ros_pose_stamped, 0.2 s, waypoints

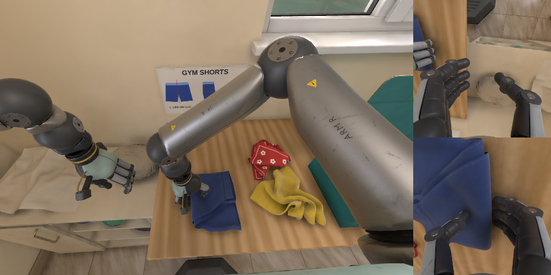R 384 25 22, 1 -18 -98, -4 98 -18, 38, tips 0 -29 145, 23 27 146, 0 27 146, -23 27 146. L 381 248 153, 0 -10 -100, -1 100 -10, 42, tips 0 31 145, 23 -29 147, 0 -29 147, -23 -29 147. Base. Camera 132 -2 624, 66 -4 -75, -6 -100 0
right_pose: {position: {x: 0.3839, y: 0.0245, z: 0.0220}, orientation: {x: -0.020, y: 0.996, z: -0.091, w: 0.004}}
right_gripper: {position: 0.0383}
right_thumb: {thumb_x: 0.0000, thumb_y: -0.0292, thumb_z: 0.1454}
right_index: {index_x: 0.0230, index_y: 0.0271, index_z: 0.1463}
right_middle: {middle_x: 0.0000, middle_y: 0.0268, middle_z: 0.1464}
right_ring: {ring_x: -0.0230, ring_y: 0.0272, ring_z: 0.1464}
left_pose: {position: {x: 0.3807, y: 0.2480, z: 0.1527}, orientation: {x: 0.004, y: -0.999, z: 0.049, w: 0.001}}
left_gripper: {position: 0.0417}
left_thumb: {thumb_x: 0.0000, thumb_y: 0.0306, thumb_z: 0.1447}
left_index: {index_x: 0.0230, index_y: -0.0291, index_z: 0.1467}
left_middle: {middle_x: 0.0000, middle_y: -0.0288, middle_z: 0.1465}
left_ring: {ring_x: -0.0230, ring_y: -0.0290, ring_z: 0.1468}
base: {forward: 0.0000, left: 0.0000, turn_left: 0.000}

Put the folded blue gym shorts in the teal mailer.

right_pose: {position: {x: 0.3837, y: 0.0216, z: 0.0212}, orientation: {x: -0.020, y: 0.995, z: -0.093, w: 0.003}}
right_gripper: {position: 0.0294}
right_thumb: {thumb_x: 0.0000, thumb_y: -0.0206, thumb_z: 0.1426}
right_index: {index_x: 0.0230, index_y: 0.0240, index_z: 0.1452}
right_middle: {middle_x: 0.0000, middle_y: 0.0236, middle_z: 0.1453}
right_ring: {ring_x: -0.0230, ring_y: 0.0230, ring_z: 0.1453}
left_pose: {position: {x: 0.3811, y: 0.2482, z: 0.1525}, orientation: {x: 0.004, y: -0.999, z: 0.048, w: 0.001}}
left_gripper: {position: 0.0419}
left_thumb: {thumb_x: 0.0000, thumb_y: 0.0307, thumb_z: 0.1446}
left_index: {index_x: 0.0230, index_y: -0.0292, index_z: 0.1466}
left_middle: {middle_x: 0.0000, middle_y: -0.0290, middle_z: 0.1464}
left_ring: {ring_x: -0.0230, ring_y: -0.0291, ring_z: 0.1467}
base: {forward: 0.0002, left: 0.0007, turn_left: 0.000}
